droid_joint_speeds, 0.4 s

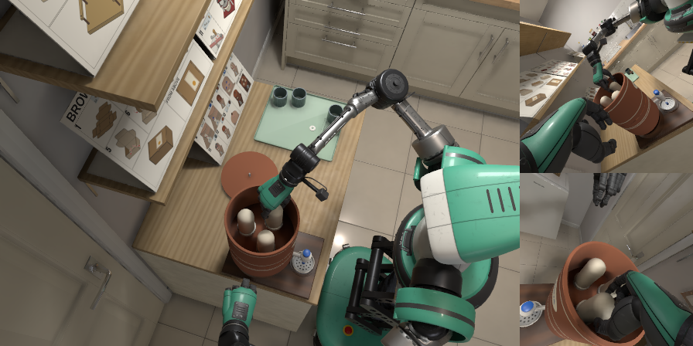R joints 119 33 -101 100 102 -55 15, 482 17 316, 0 -1 -100, 62 79 -1, 27, tips 15 18 124, 15 77 125, 6 44 66, -10 40 59, -21 40 54. L joints 70 56 -26 81 114 -100 -60, 484 298 389, 19 -25 -95, -4 97 -26, 24, tips 15 -27 124, 23 -67 125, 6 -66 125, -10 -40 66, -22 -40 59. Torso joints 312. Base. Camera 382 484 1556, 13 -42 -90, -96 -29 0

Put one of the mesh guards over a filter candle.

[0.48, -0.47, -0.36, 0.11, -0.52, -0.59, 2.40, 0.87, 0.000, 0.000, 0.000, 0.000, 0.000, 0.000, 0.000, 0.000, -0.004, 0.000, 0.000, 0.000, 0.000, 0.001, -0.003, 0.00, 0.00, 0.00, 0.00, 0.00, 0.00, 0.00, 0.75, 0.000, 0.000, 0.000, 0.000, 0.000, 0.000, 0.000, 0.000, 0.000, 0.000, 0.000, 0.000, 0.000, 0.000, 0.000, 0.000, 0.000, 0.000, 0.000]
